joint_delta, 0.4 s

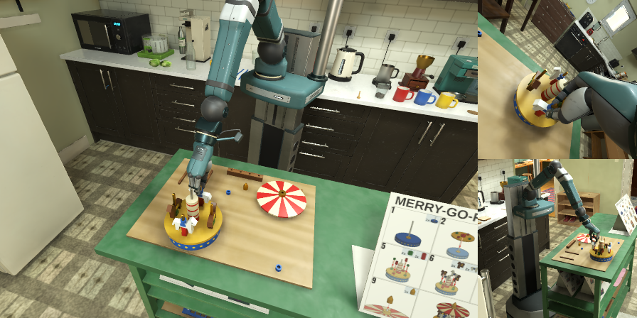R joints -11 44 106 -7 -5, 633 121 1022, 1 -5 -100, 97 25 0, 5, tips 16 32 125, 16 59 126, 7 45 63. Torso joints 817. Base. Camera 1016 508 1543, -67 -44 -60, -58 81 5

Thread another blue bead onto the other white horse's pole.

R497445536519512508t500494499i499507499m500498506
